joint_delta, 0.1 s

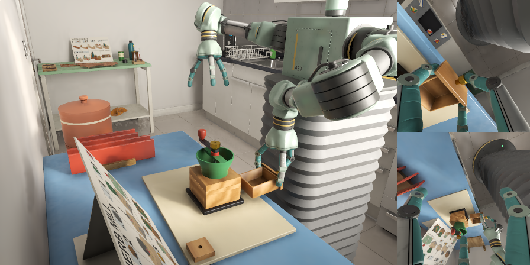R joints 105 59 -90 132 -105 97 89, 371 -205 279, 6 23 -97, -71 69 12, 142, tips 0 -82 147, 71 41 147, -71 41 146. L joints 85 33 -117 141 -143 90 -90, 288 139 65, 0 0 -100, -100 -7 0, 64, tips 0 11 146, 46 -31 147, -44 -30 147. Torso joints 442. Base. Camera 794 777 513, -33 -86 -38, -93 36 0

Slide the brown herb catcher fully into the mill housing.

R500501501502500500501500t500500500i500500500m500500500 L498435533475525517526485t500488494i488508499m513510499 B500500500
